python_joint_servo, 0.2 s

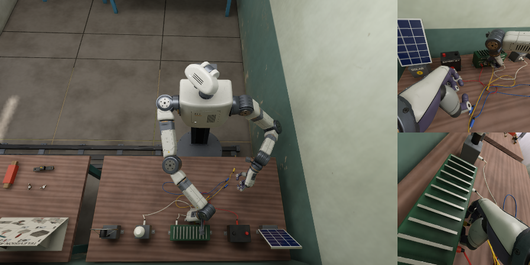R joints 68 -3 -80 38 46 -93 146, 674 -53 31, 21 20 -96, -14 -96 -24, 12, tips 17 28 106, 18 66 107, 6 44 74, -10 40 65, -21 39 59. L joints 3 45 -2 130 57 -66 48, 463 195 179, 2 -62 -78, -100 -4 0, 11, tips 17 -29 106, 18 -65 108, 6 -43 74, -10 -40 66, -22 -39 60. Torso joints 723. Base. Camera 735 -82 1518, -41 4 -91, 1 100 4
right.servo_j([1.195, -0.061, -1.396, 0.668, 0.805, -1.622, 2.546])
right.gripper.move(0.012)
right.move_thumb(0.017, 0.028, 0.106)
right.move_index(0.018, 0.066, 0.107)
right.move_middle(0.006, 0.044, 0.074)
right.move_ring(-0.010, 0.040, 0.065)
right.move_little(-0.021, 0.039, 0.059)
left.servo_j([0.046, 0.792, -0.043, 2.266, 0.999, -1.159, 0.845])
left.gripper.move(0.011)
left.move_thumb(0.017, -0.029, 0.106)
left.move_index(0.018, -0.065, 0.108)
left.move_middle(0.006, -0.043, 0.074)
left.move_ring(-0.010, -0.040, 0.066)
left.move_little(-0.022, -0.039, 0.060)
torso.move(0.723)
base.move(0.000, 0.000, 0.000)

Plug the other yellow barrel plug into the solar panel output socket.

right.servo_j([1.191, -0.028, -1.397, 0.744, 0.802, -1.647, 2.566])
right.move_index(0.018, 0.066, 0.108)
right.move_middle(0.006, 0.044, 0.073)
left.servo_j([0.046, 0.812, -0.047, 2.239, 1.075, -1.138, 0.758])
left.move_thumb(0.017, -0.028, 0.106)
left.move_index(0.017, -0.066, 0.108)
left.move_middle(0.006, -0.044, 0.074)
left.move_little(-0.021, -0.039, 0.060)
